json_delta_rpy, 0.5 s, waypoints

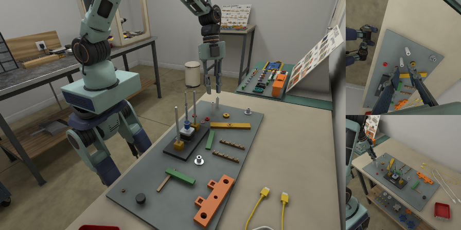R 445 231 123, 19 -23 -96, 77 63 0, 28. Base. Camera 714 -480 475, -48 70 -53, 85 53 -7

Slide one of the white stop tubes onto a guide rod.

{"arm": {"position": {"x": 8.3, "y": 36.7, "z": -19.3}, "rotation": {"roll": 13.7, "pitch": 10.5, "yaw": 1.3}}, "base": {"forward": 0.1, "left": 0.1, "turn_left": 0.0}}
